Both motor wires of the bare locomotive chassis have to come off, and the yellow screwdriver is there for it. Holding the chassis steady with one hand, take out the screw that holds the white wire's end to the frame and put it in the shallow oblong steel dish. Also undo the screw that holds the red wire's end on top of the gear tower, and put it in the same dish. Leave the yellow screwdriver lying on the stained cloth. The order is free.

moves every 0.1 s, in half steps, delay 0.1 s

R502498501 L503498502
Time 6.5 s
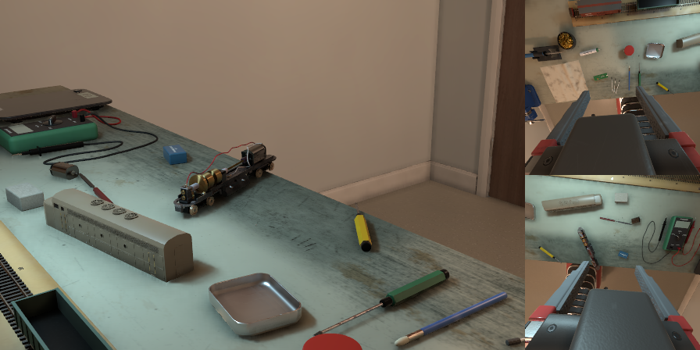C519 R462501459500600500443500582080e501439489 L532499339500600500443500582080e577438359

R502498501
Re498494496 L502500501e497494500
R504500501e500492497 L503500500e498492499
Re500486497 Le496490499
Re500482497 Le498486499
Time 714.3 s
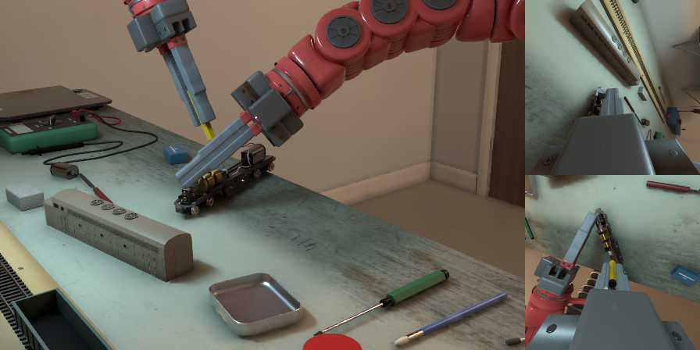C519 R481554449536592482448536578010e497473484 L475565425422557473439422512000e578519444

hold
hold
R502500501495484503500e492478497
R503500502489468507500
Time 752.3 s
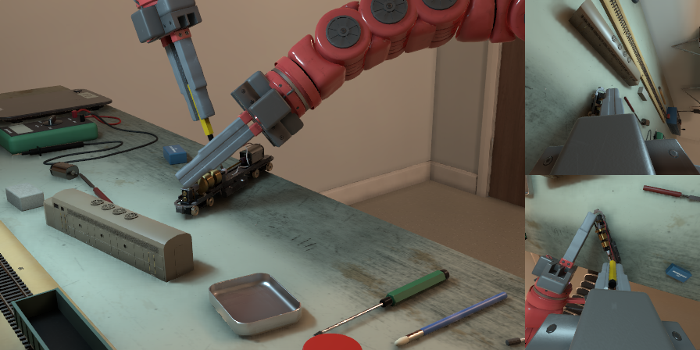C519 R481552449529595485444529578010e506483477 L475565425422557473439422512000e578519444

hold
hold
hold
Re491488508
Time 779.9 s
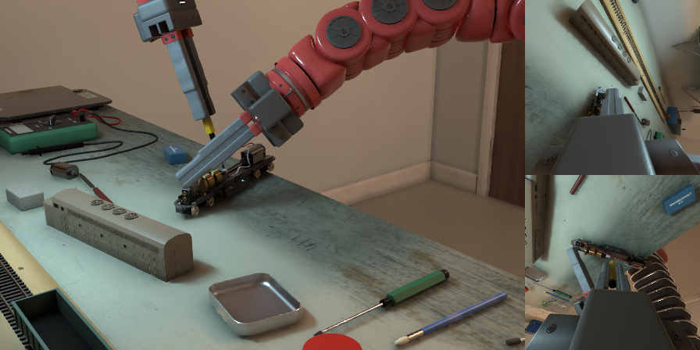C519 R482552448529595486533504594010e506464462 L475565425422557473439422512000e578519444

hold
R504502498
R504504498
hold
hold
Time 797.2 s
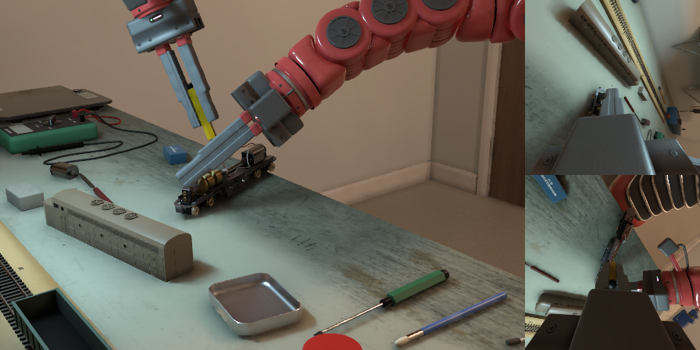C519 R482554449535592482591462483010e500465466 L475565425422557473439422512000e578519444

hold
R503498500
hold
hold
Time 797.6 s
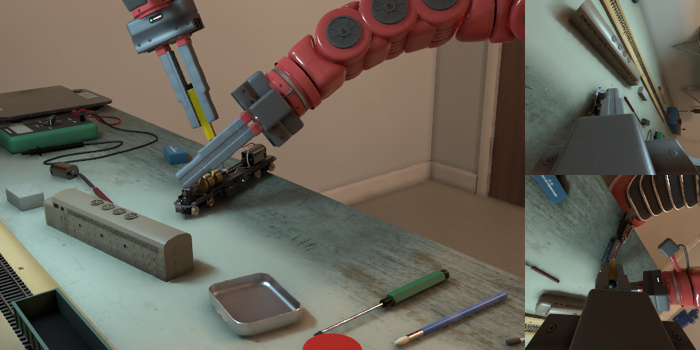C519 R482554449535592482591462483010e500465466 L475565425422557473439422512000e578519444

hold
hold
R503500500
hold
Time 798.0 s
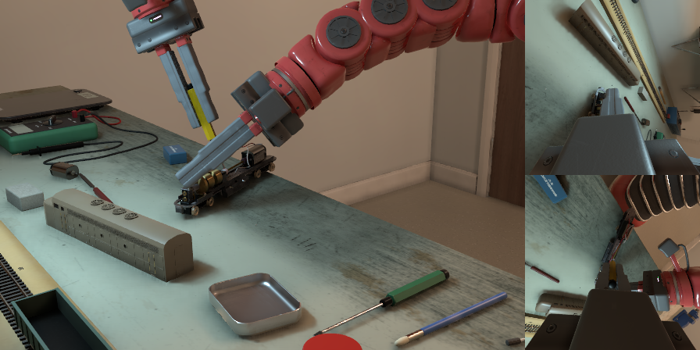C519 R482554449535592482591462483010e500465466 L475565425422557473439422512000e578519444

hold
hold
R503496500
R503494500
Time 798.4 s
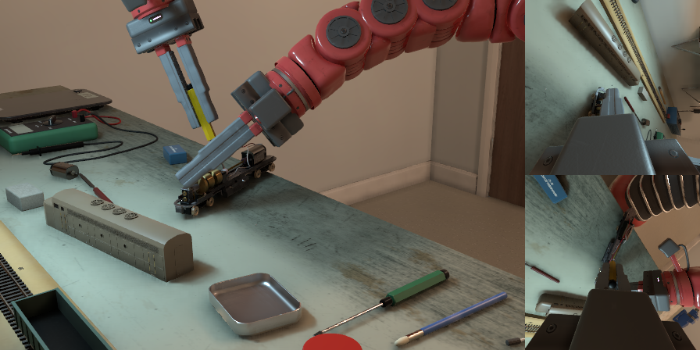C519 R481554449535592482591462483010e500465466 L475565425422557473439422512000e578519444

hold
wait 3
R502498501
hold
R503500500
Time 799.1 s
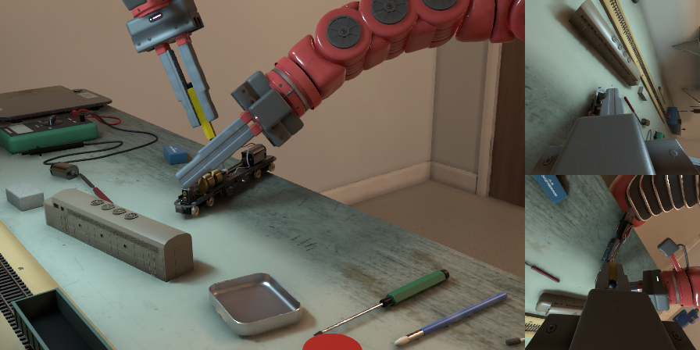C519 R481554449535592482591462483010e500464466 L475565425422557473439422512000e578519444

hold
hold
R503500500
hold
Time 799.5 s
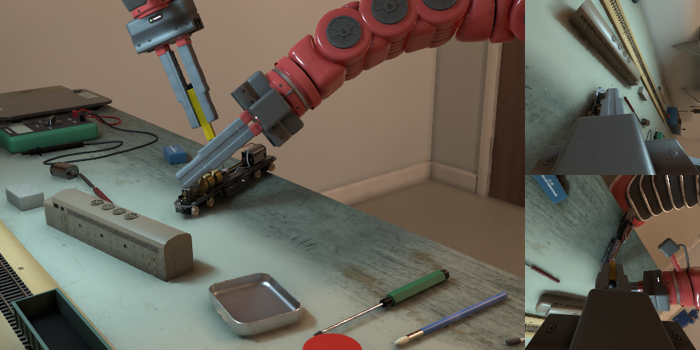C519 R481554449535592482591462483010e500465466 L475565425422557473439422512000e578519444

hold
hold
R503496500
R503494500
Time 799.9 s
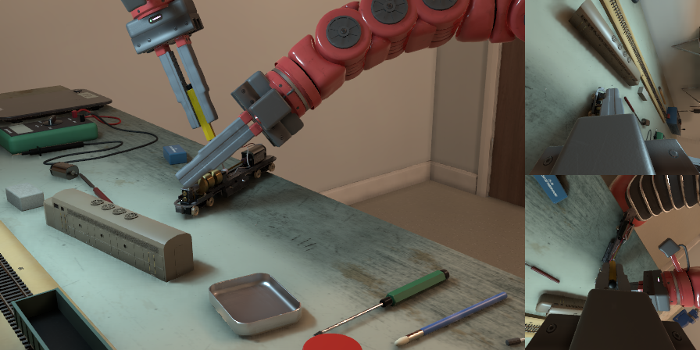C519 R481554449535592482591462483010e500465466 L475565425422557473439422512000e578519444

R503492500
R502490501
hold
hold
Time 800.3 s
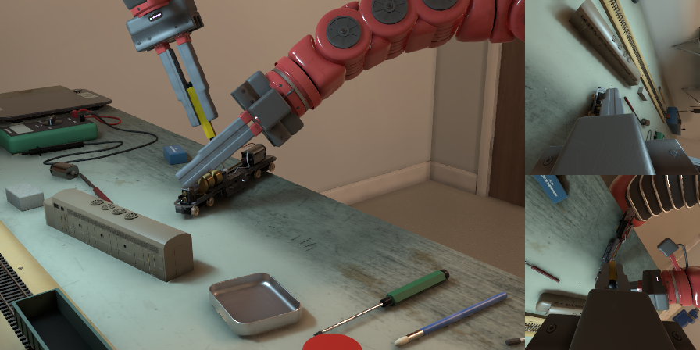C519 R481553449535592482591462483010e500464466 L475565425422557473439422512000e578519444

hold
hold
R503496500507516498500
R503498500512532494500
R500498500517544491500
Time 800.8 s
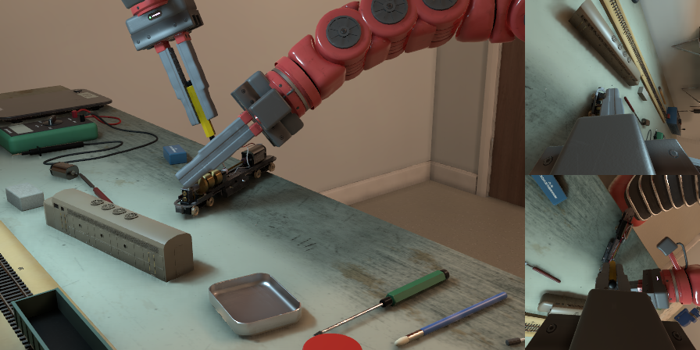C519 R481553449535592482590462479010e500464466 L475565425422557473439422512000e578519444

R500498500517544491500
R502500504512532494500
R503500505507518498500
R503502505
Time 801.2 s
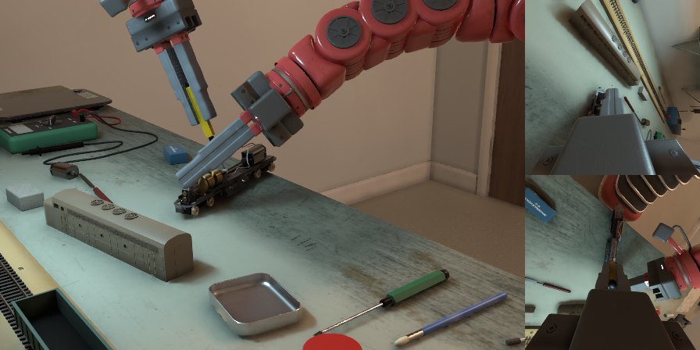C519 R481553449535592482581461456010e499464466 L475565425422557473439422512000e578519444

R503502502
R504502501
R503502500
hold
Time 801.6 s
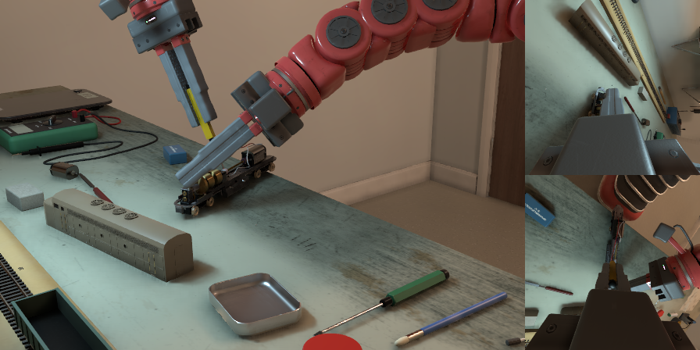C519 R481554450535592482580461455010e499464467 L475565425422557473439422512000e578519444

hold
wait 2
R504498501
hold
R506498499
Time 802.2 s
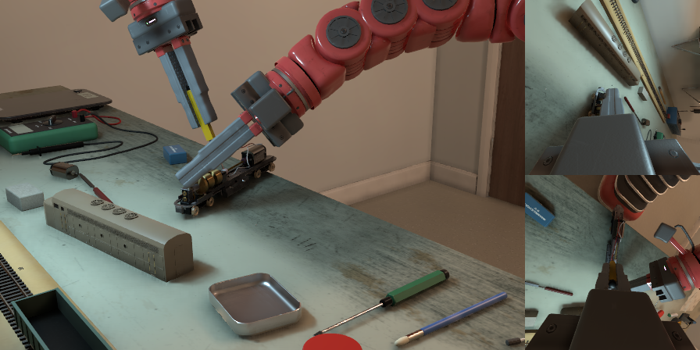C519 R481555450535592482580461455010e499464467 L475565425422557473439422512000e578519444

hold
hold
hold
hold
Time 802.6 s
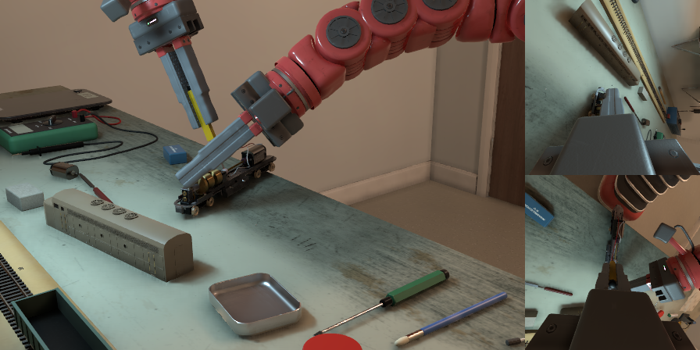C519 R481555450535592482580461455010e499464467 L475565425422557473439422512000e578519444

hold
hold
hold
R502498497
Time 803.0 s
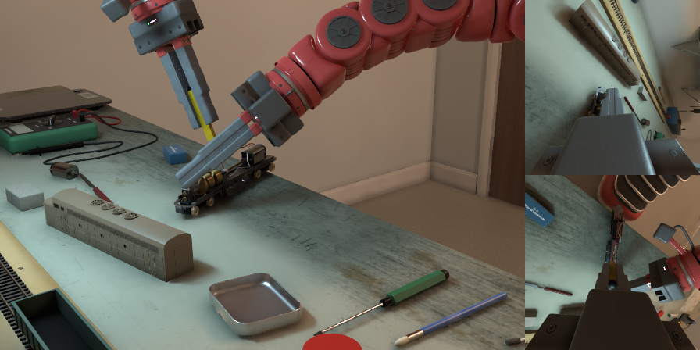C519 R481555449535592482580461455010e499464467 L475565425422557473439422512000e578519444

hold
hold
R501496498
hold
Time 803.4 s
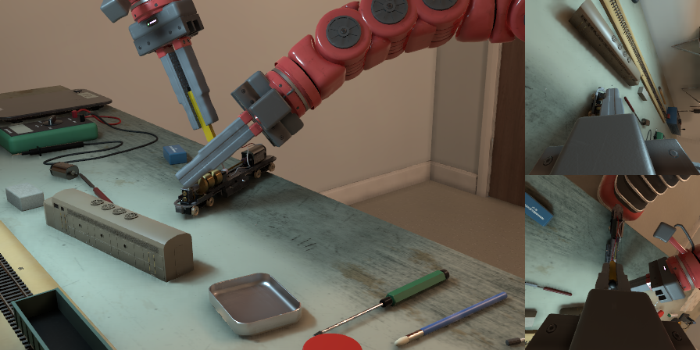C519 R482555449535592482580461455010e499464466 L475565425422557473439422512000e578519444

hold
hold
hold
hold
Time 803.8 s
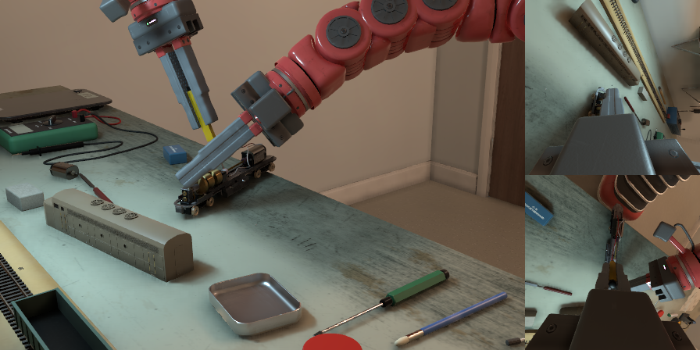C519 R481555449535592482580461455010e499464466 L475565425422557473439422512000e578519444

hold
R501498498
hold
hold
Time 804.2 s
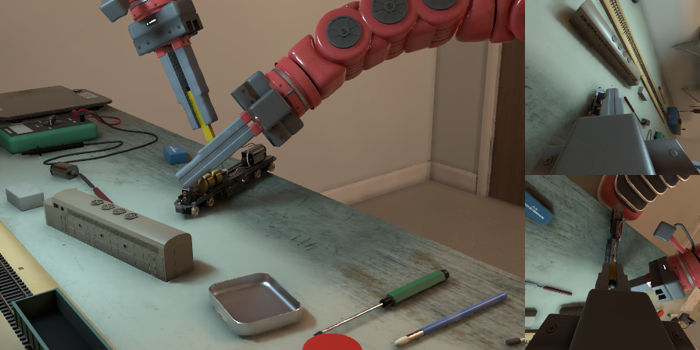C519 R481555449535592482580461455010e499464466 L475565425422557473439422512000e578519444

hold
hold
hold
hold
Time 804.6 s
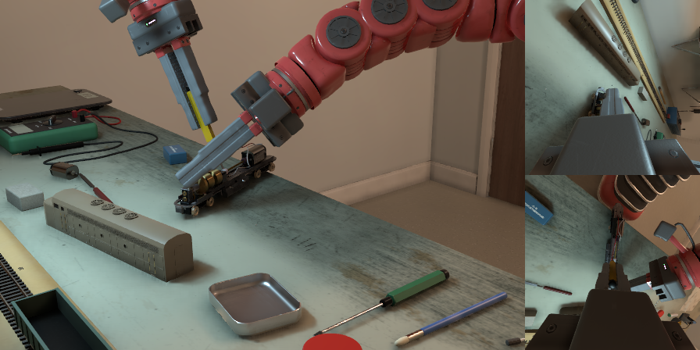C519 R481555449535592482580461455010e499464466 L475565425422557473439422512000e578519444

R501496498
hold
hold
R501498498
hold
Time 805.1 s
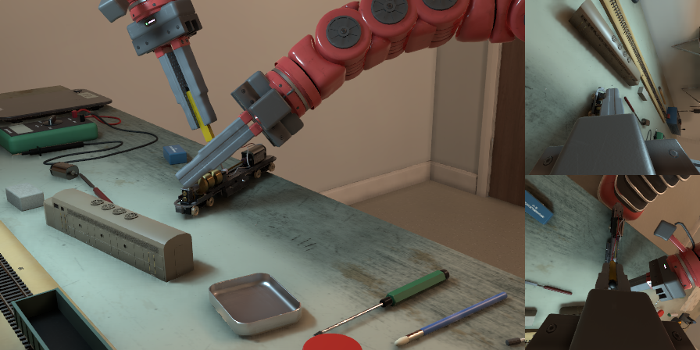C519 R481555449535592482580461455010e499464466 L475565425422557473439422512000e578519444

hold
hold
hold
R500496500
hold
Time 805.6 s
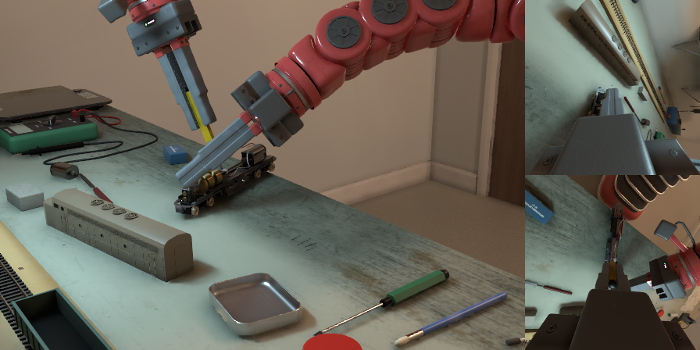C519 R481555448535592482580461455010e499465466 L475565425422557473439422512000e578519444

hold
R500496500
hold
hold
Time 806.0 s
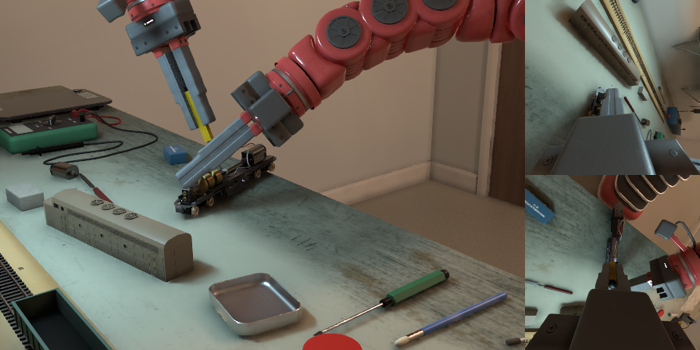C519 R481554448535592482580461455010e499465467 L475565425422557473439422512000e578519444

hold
R504496501
R505496504
R506496505
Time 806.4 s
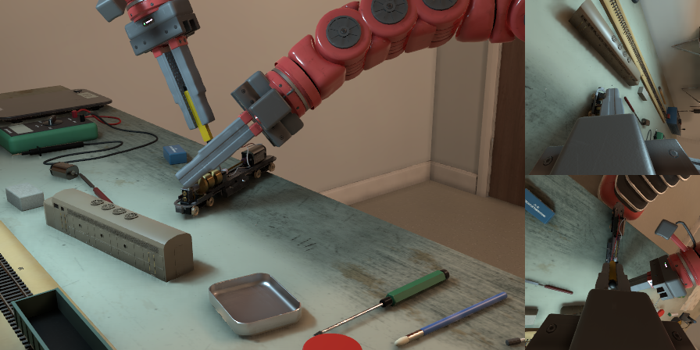C519 R481554449535592482580461455010e499465467 L475565425422557473439422512000e578519444

R508496503
hold
R506498502
hold
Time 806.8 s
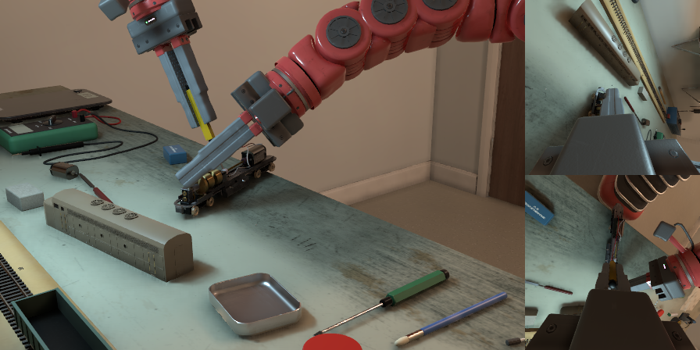C519 R481554449535592482580461455010e499464467 L475565425422557473439422512000e578519444

hold
hold
hold
R504498498
hold
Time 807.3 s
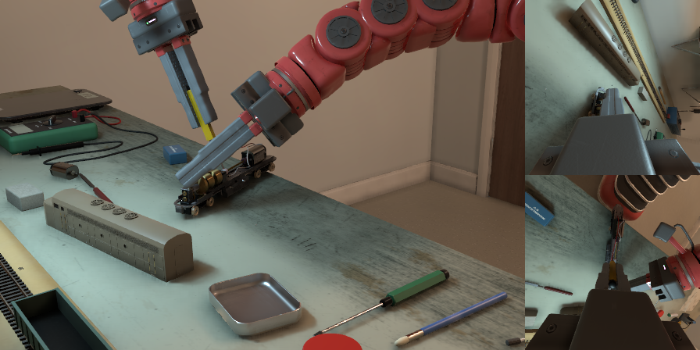C519 R481554449535592482580461455010e499464467 L475565425422557473439422512000e578519444

hold
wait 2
R504496501
hold
hold
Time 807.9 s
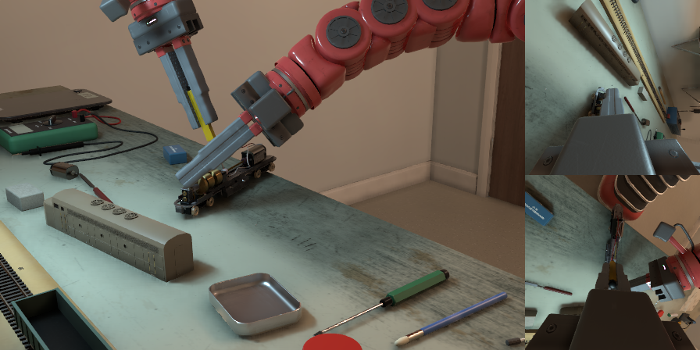C519 R481554449535592482580461455010e499464466 L475565425422557473439422512000e578519444

hold
R504498498
hold
hold
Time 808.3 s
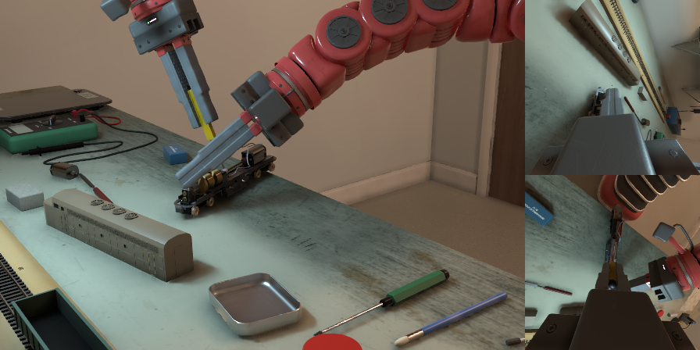C519 R481554449535592482580461455010e499464466 L475565425422557473439422512000e578519444

hold
hold
hold
hold
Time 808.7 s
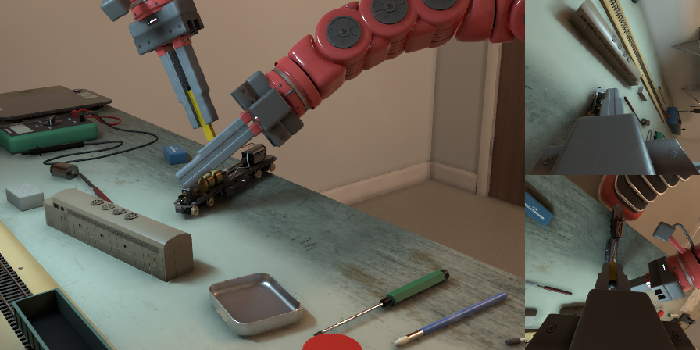C519 R482554449535592482580461455010e499463466 L475565425422557473439422512000e578519444

hold
hold
hold
hold
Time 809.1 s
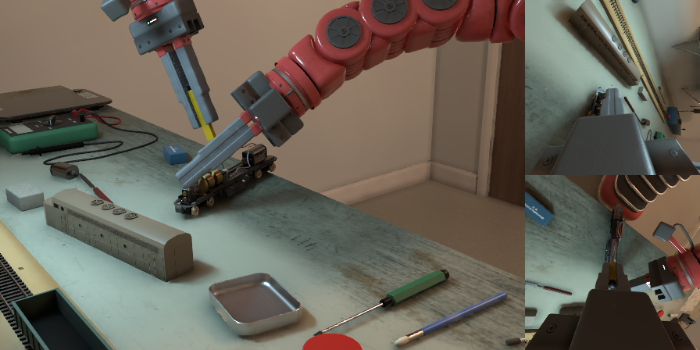C519 R482554449535592482580461455010e499463466 L475565425422557473439422512000e578519444

hold
hold
hold
hold
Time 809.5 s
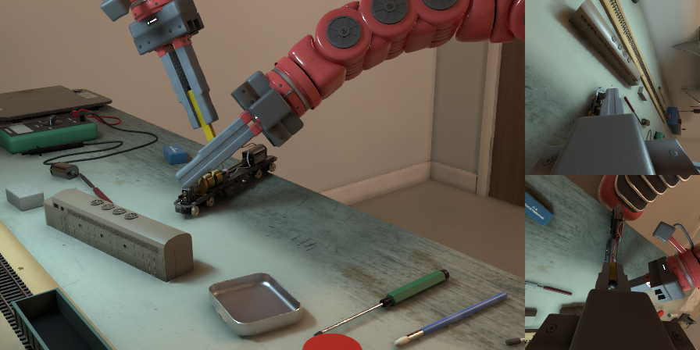C519 R482554449535592482580461455010e499463466 L475565425422557473439422512000e578519444

R502496497
hold
hold
R503498500
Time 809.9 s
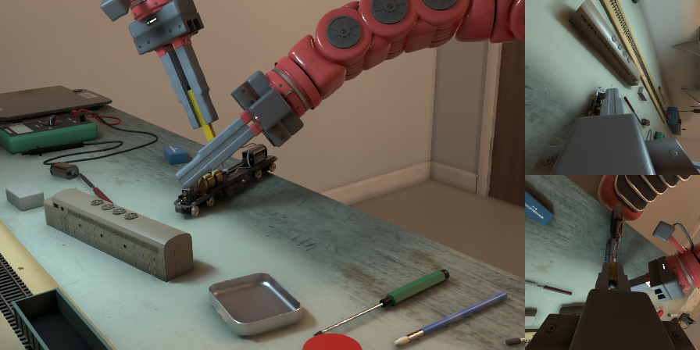C519 R482554449535592482580461455010e499463466 L475565425422557473439422512000e578519444

hold
hold
hold
hold
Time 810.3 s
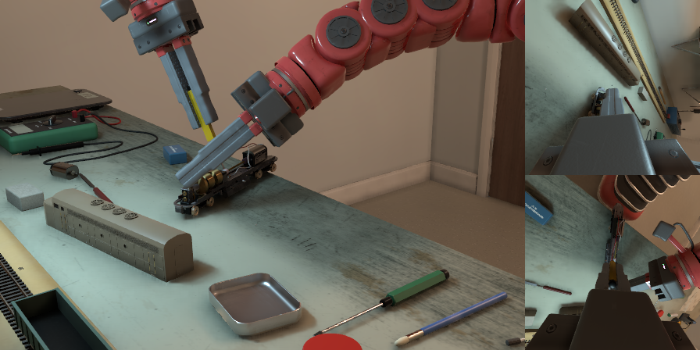C519 R481554449535592482580461455010e499464466 L475565425422557473439422512000e578519444

hold
hold
hold
hold
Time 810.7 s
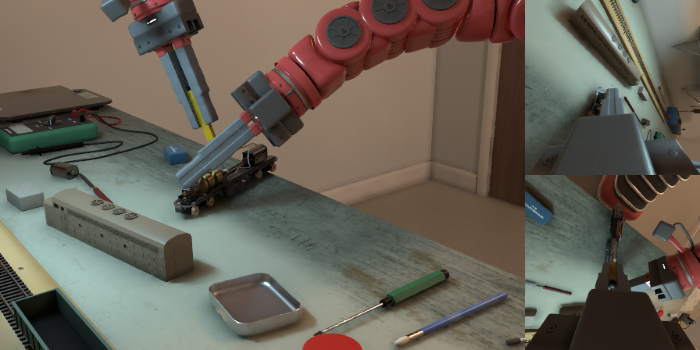C519 R481554449535592482580461455010e499464466 L475565425422557473439422512000e578519444

hold
hold
R502498497
hold
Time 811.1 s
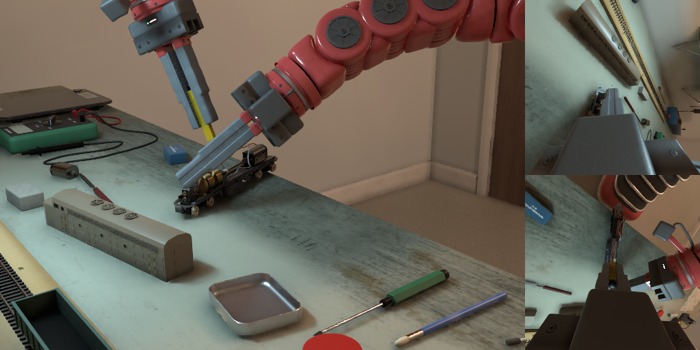C519 R481554449535592482580461455010e499464466 L475565425422557473439422512000e578519444

hold
R501496498
hold
hold
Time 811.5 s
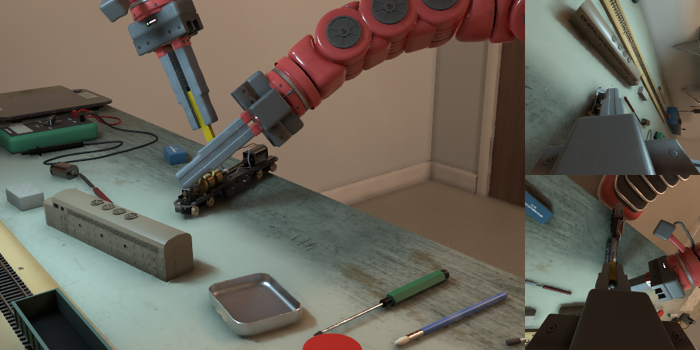C519 R481554448535592482580461455010e499464466 L475565425422557473439422512000e578519444

hold
hold
hold
hold
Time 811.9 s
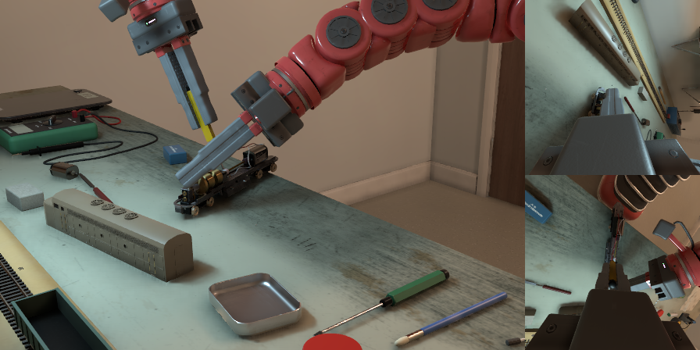C519 R481554448535592482580461455010e499464466 L475565425422557473439422512000e578519444

hold
R502498501
R500498503
R499496502
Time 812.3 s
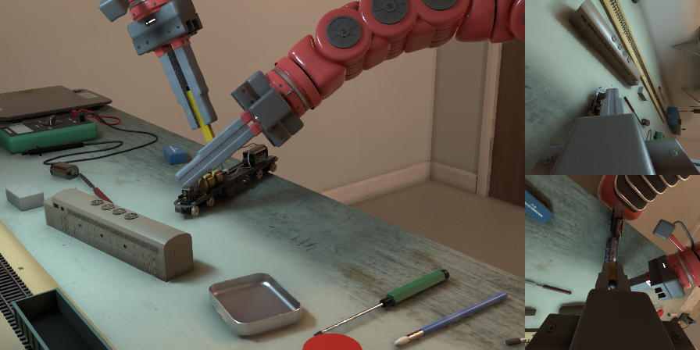C519 R481554448535592482580461455010e499464466 L475565425422557473439422512000e578519444

R499496502
hold
hold
hold
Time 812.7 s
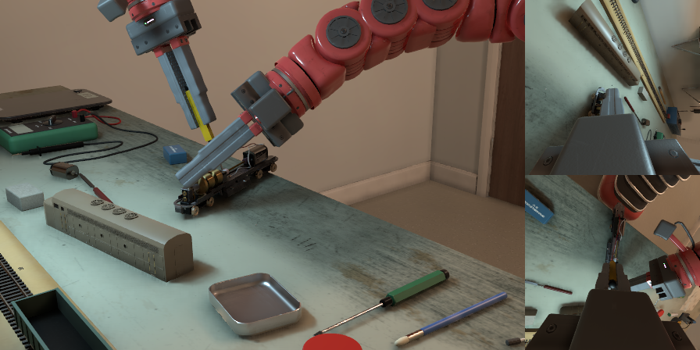C519 R481554448535592482580461455010e499464466 L475565425422557473439422512000e578519444

R503496502
R505498504
R507498508
R509498507
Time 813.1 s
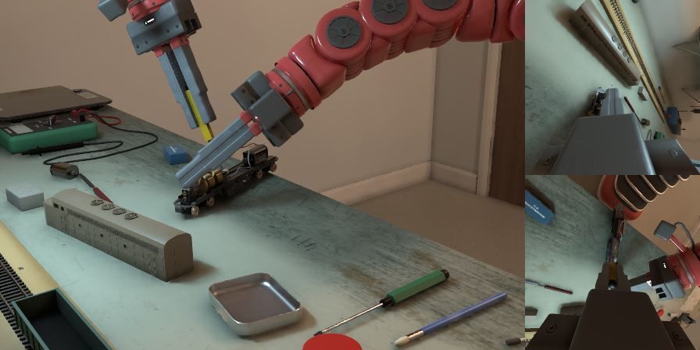C519 R481554449535592482580461455010e499464466 L475565425422557473439422512000e578519444

hold
R510498500
hold
R505498497
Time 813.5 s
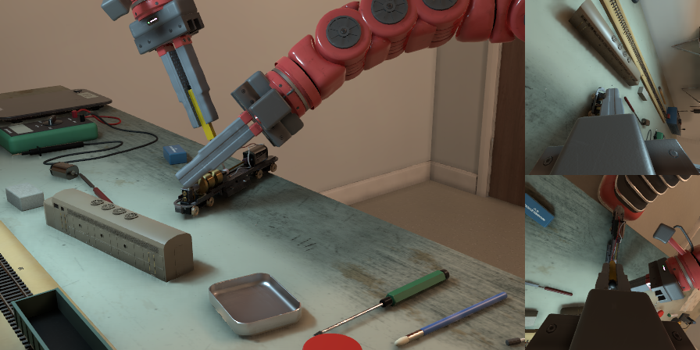C519 R482554450535592482580461455010e499463467 L475565425422557473439422512000e578519444

hold
R501496496
hold
R501498496
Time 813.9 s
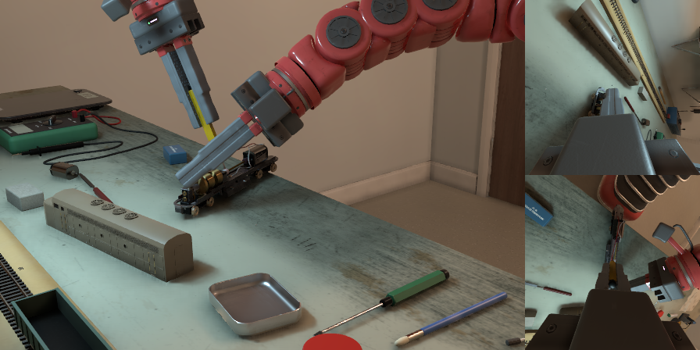C519 R482554449535592482580461455010e499463466 L475565425422557473439422512000e578519444

R501498496
hold
R501496496
R500496497
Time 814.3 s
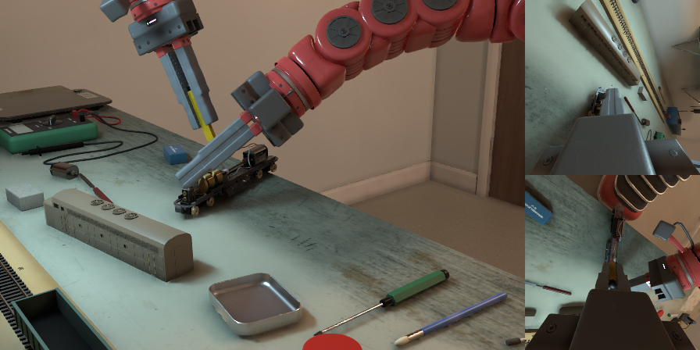C519 R481554448535592482580461455010e499464466 L475565425422557473439422512000e578519444

R498496499
R497496500
hold
hold
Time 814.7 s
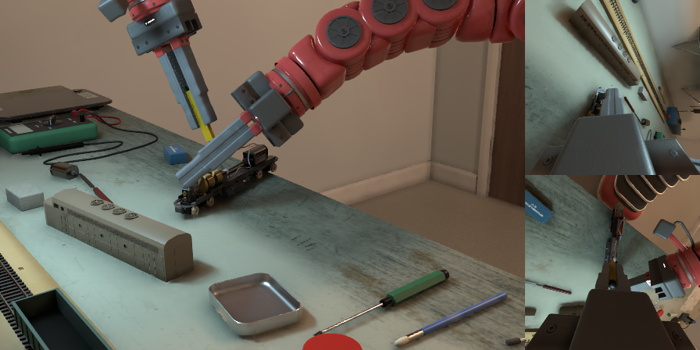C519 R481554448535592482580461455010e499464466 L475565425422557473439422512000e578519444

hold
hold
R503498502
R505498507
R508498509
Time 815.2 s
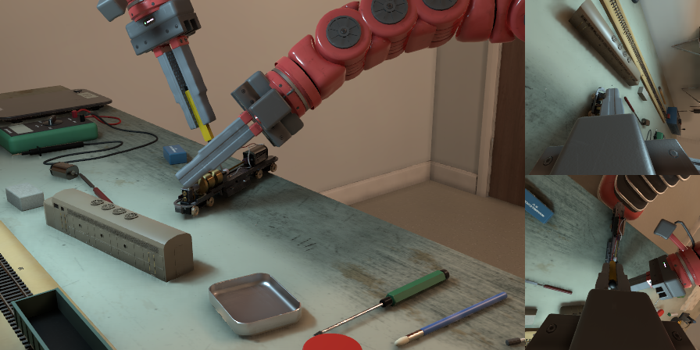C519 R481554448535592482580461455010e499464466 L475565425422557473439422512000e578519444

R509496507
R509496505
R510498500
hold
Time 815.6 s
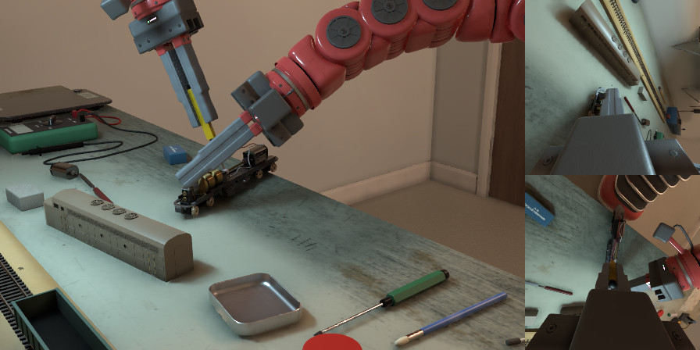C519 R481554449535592482580461455010e499463467 L475565425422557473439422512000e578519444

R507498498
hold
hold
R503498500
